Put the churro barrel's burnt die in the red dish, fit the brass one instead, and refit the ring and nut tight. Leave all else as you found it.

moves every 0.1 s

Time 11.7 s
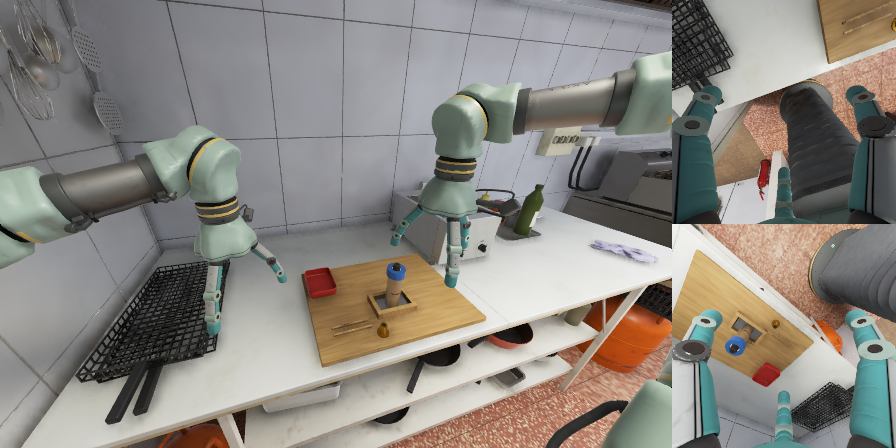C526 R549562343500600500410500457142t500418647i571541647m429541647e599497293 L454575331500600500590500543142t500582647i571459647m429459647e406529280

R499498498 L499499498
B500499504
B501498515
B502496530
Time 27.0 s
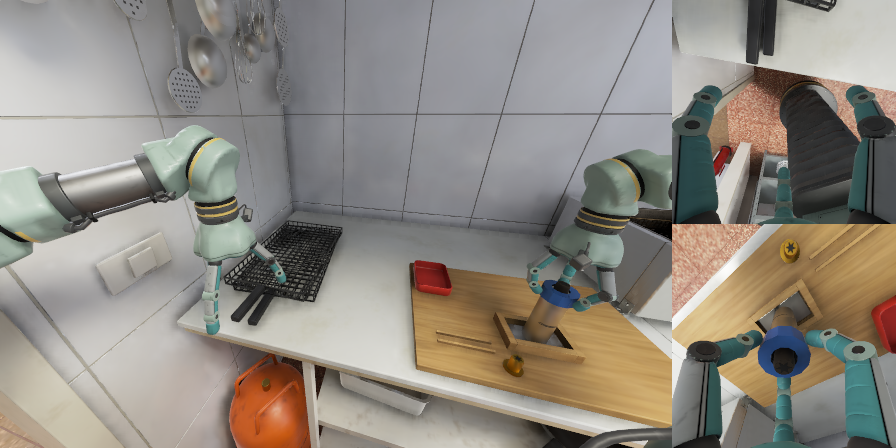C526 R616584340500600500484500599055t500464646i531518646m470518646e624515270 L453575331500600500590500543142t500582647i571459647m429459647e406529280

Rt500501500i496498500
Rt500509497i488493496m512493496
Rt500519493i476486489m524486489
R500499498500498500500t500527489i467481482m532481482
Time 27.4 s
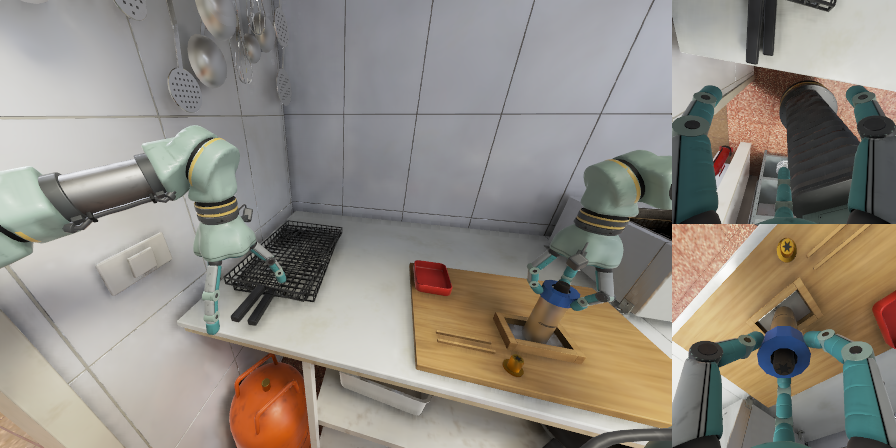C526 R616584340500600500486500599050t500467646i529516646m472517646e624515270 L453575331500600500590500543142t500582647i571459647m429459647e406529280

R500498498500492500500
R500499498500481500500
R500499498500463500500
R500499498500447500500
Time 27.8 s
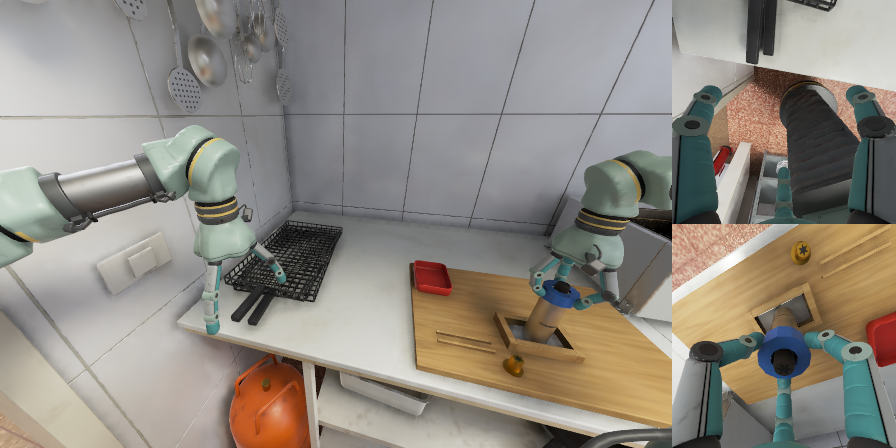C526 R617584339500600500458500591049t500467646i528517646m472516646e624515270 L453575331500600500590500543142t500582647i571459647m429459647e406529280

R500499498500437500500
R499499498500433500500
R499499498500432500500
R499499498500431500500e502504504
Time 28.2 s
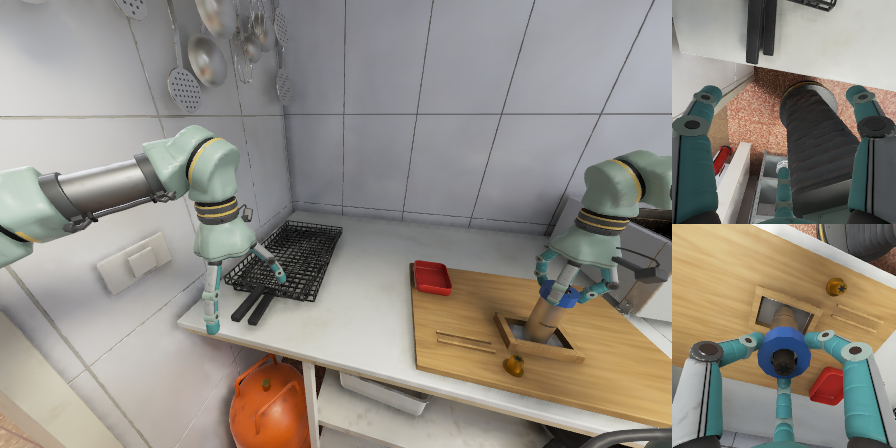C526 R616584339500600500405500532049t500467646i528517646m472516646e624515269 L453575331500600500590500543142t500582647i571459647m429459647e406529280

R500499498500431500500
R500499498500431500500
R500499498500432500500
R500499498500432500500
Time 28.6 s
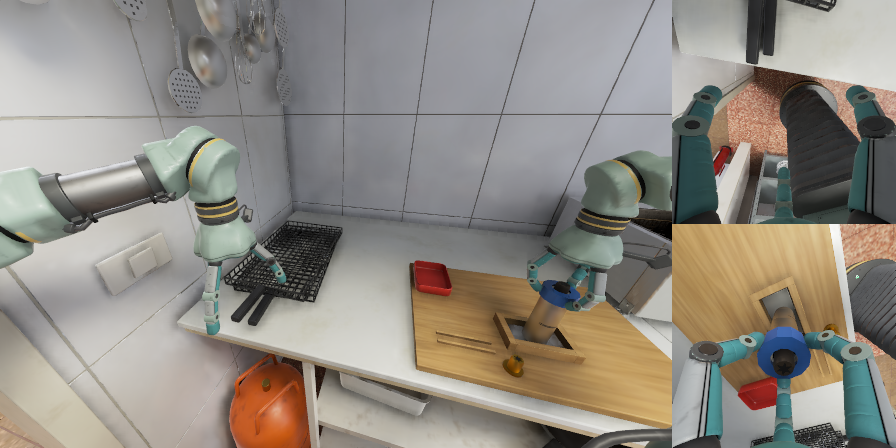C526 R616584339500600500413500451049t500467646i528517646m471516646e624515269 L453575331500600500590500543142t500582647i571459647m429459647e406529280

R500499498500432500500
R500499498500432500500
R500499498500432500500e501504503
R500499498500431500500
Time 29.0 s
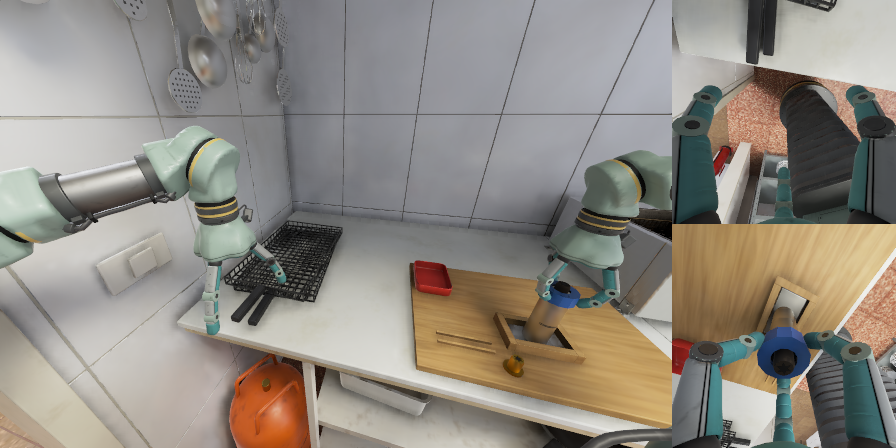C526 R617584339500600500477500403049t500467646i528517646m471516646e624515269 L453575331500600500590500543142t500582647i571459647m429459647e406529280

R500499498500431500500i470480483m532483483
R500499498500431500500
R500499498500432500500
R500499498500432500500
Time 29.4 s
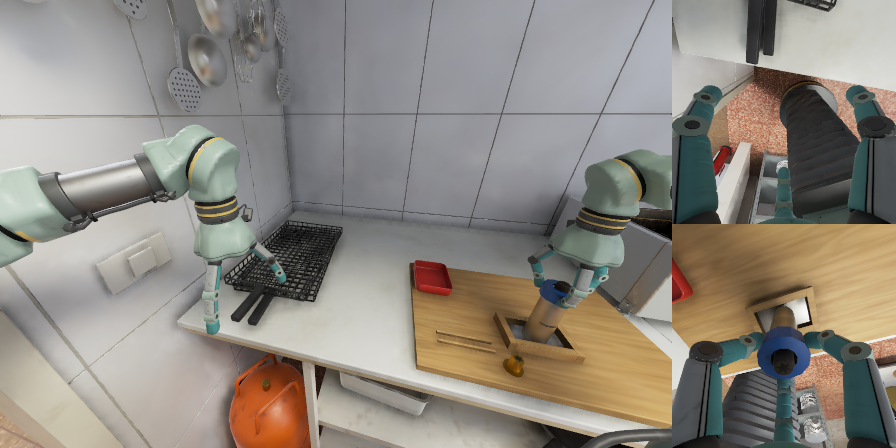C526 R617584339500600500557500418049t500467646i528516646m472516646e624515269 L453575331500600500590500543142t500582647i571459647m429459647e406529280

R500499498500432500500
R500499498500432500500
R500499498500432500500e502504503
R500499499500434500500t500519493i476485489m525486489
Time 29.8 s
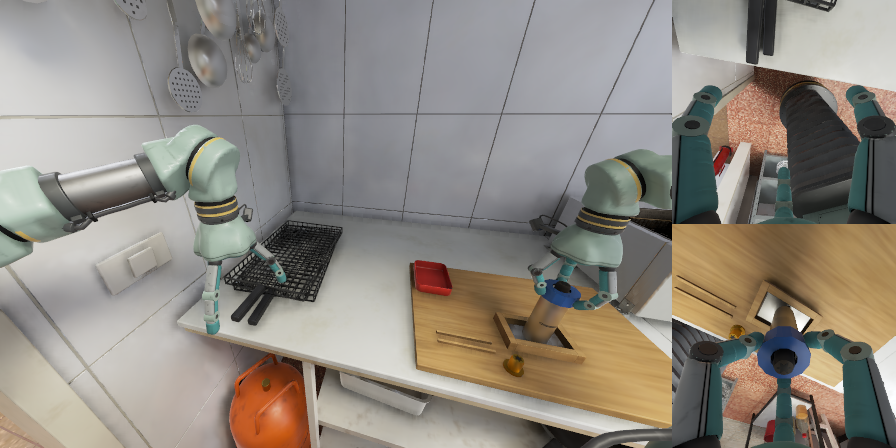C526 R617584339500600500599500486049t500467646i528516646m472516646e624515269 L453575331500600500590500543142t500582647i571459647m429459647e406529280

R500499499500446500500t500507498i491495497m509495497
R500499498500462500500t500499500i501500500m499500500
R499499498500479500500t500498500i501501500m498501500
Rt500497500i502501500m498502500
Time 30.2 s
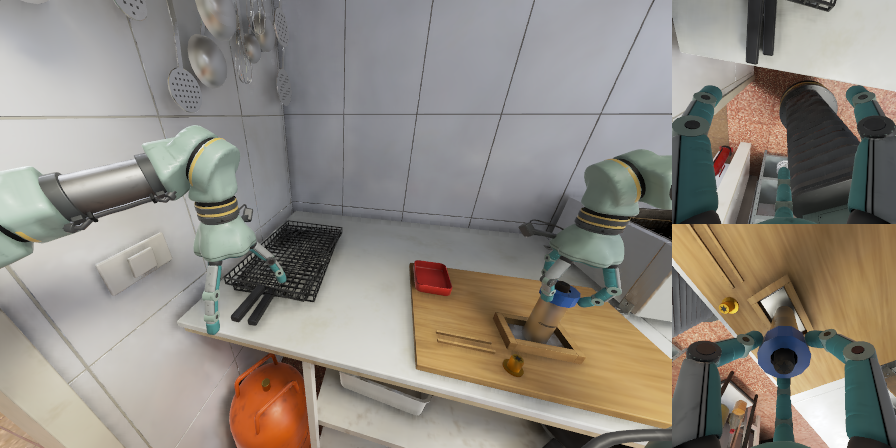C526 R616584339500600500595500530055t500464646i531518646m470517646e624516270 L453575331500600500590500543142t500582647i571459647m429459647e406529281

Rt500497500i503501500m497502500
Rt500496500i504502500m496503500
hold
hold
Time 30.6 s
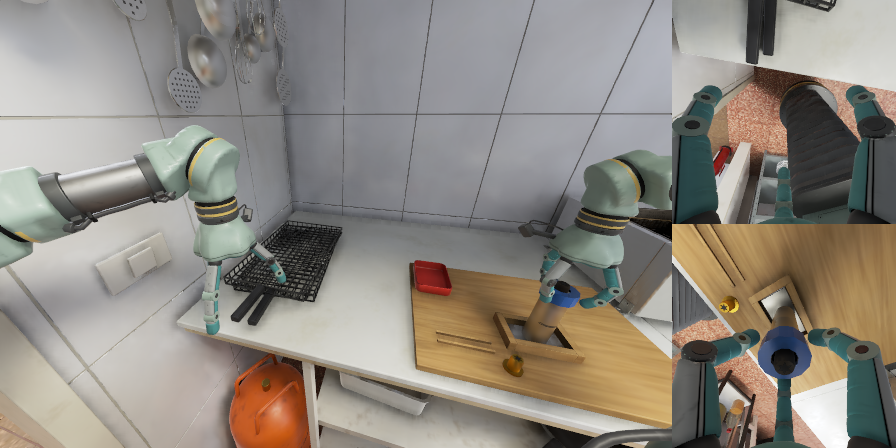C526 R616584339500600499595500531063t500460646i534520646m466520646e624516270 L453575331500600500590500543142t500582647i571459647m429459647e406529280

R500498499501505500500t500499501
R500499499501513500500
R500499499500532500500
R499498498500550500500
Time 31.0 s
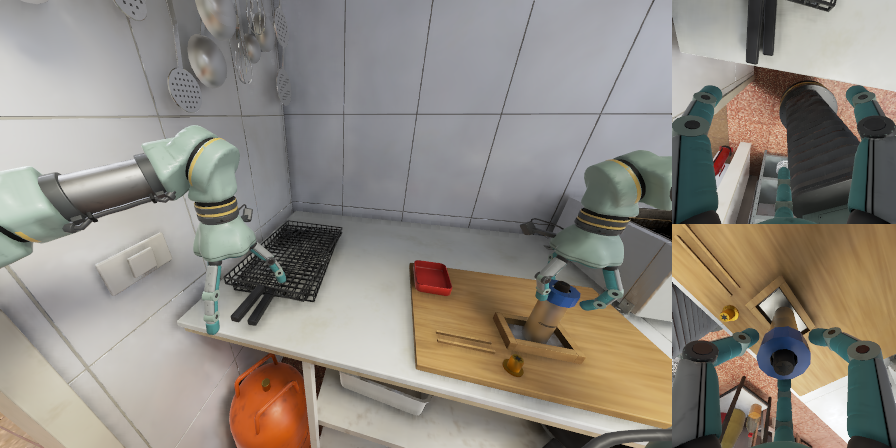C526 R616584340500600500600500508064t500460647i535520646m466520646e624516269 L453575331500600500590500543142t500582647i571459647m429459647e406529280

R499498498500562500500m499500501
R499498498500567500500e501502503
R500498499500568500500
R500498499500568500500
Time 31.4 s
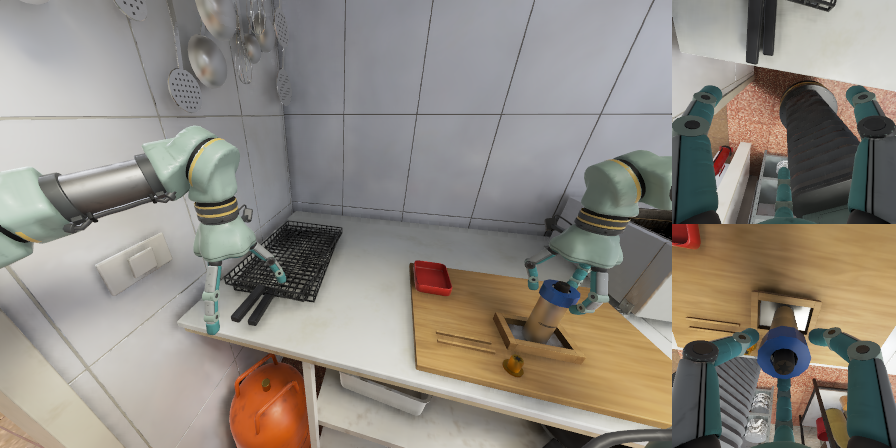C526 R616584339500600500575500433065t500460647i535520646m465520647e624516270 L453575331500600500590500543142t500582647i571459647m429459647e406529281

R500498499500568499500
R499498498500568499500
R499498498500568499500e500502503
R499498498501568500500
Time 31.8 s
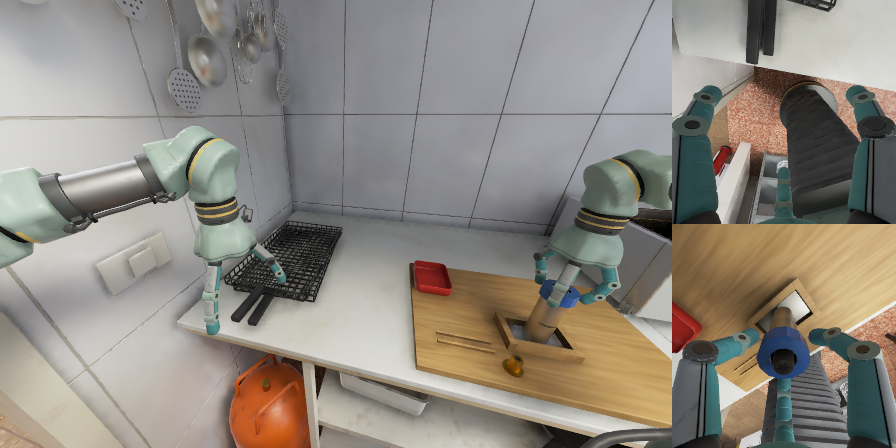C526 R616584339500600500501500400065t500460647i535520646m465520647e624515270 L453575331500600500590500543142t500582647i571459647m429459647e406529280

R500498499501568500500
R500498499500569500500
R500498499500569500500
R499499498500568500500
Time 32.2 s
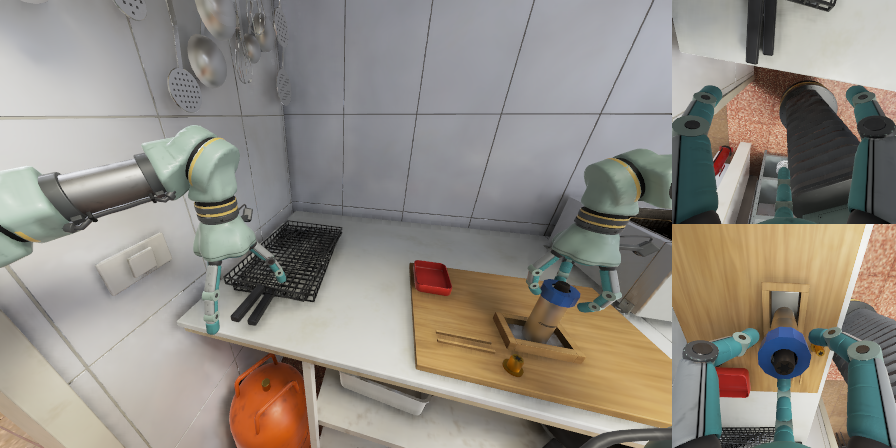C526 R616584340500600500426500432065t500460647i535520646m465520647e624515270 L453575331500600500590500543142t500582647i571459647m429459647e406529280

R499498498500568500500e501502502
R499498498500568500500
R500498499500568500500
R500499499500568500500
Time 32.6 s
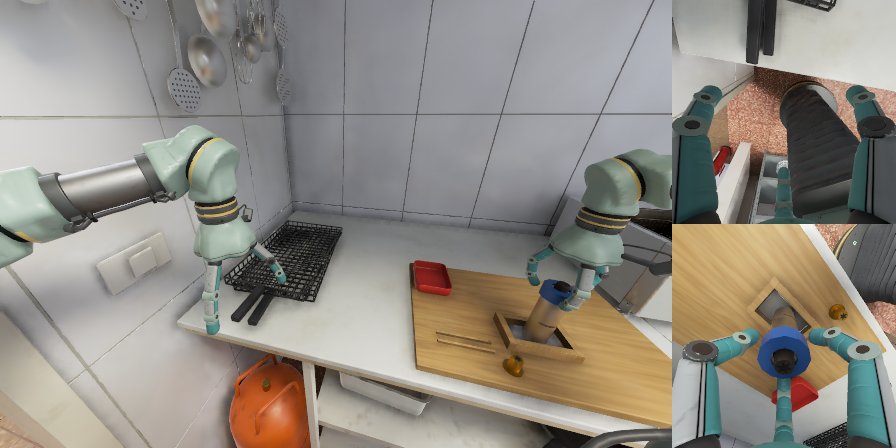C526 R616584340500600500400500509065t500460647i535520646m465520647e624515270 L453575331500600500590500543142t500582647i571459647m429459647e406529281

R499498498500568500500
R499498498500568500500e500501502
R499498498500568500500
R500498499500566499500t500505500i497498501m504498500
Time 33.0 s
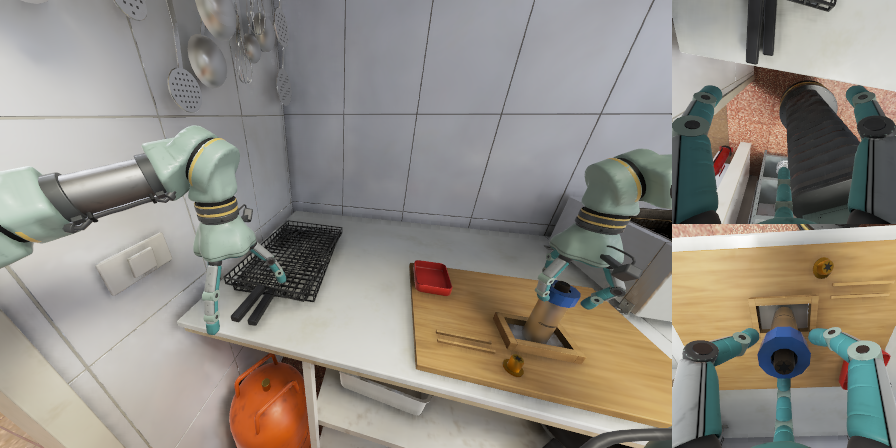C526 R616584339500600500439500579065t500460647i535520646m465520647e624515270 L453575331500600500590500543142t500582647i571459647m429459647e406529281

R500498499500551499500i496498501m505497500
R500498499500532500500t500505500i496498500m505497500
R499498498501515500500t500505500i495497500m505497500
Rt500502499i498499499m502499499
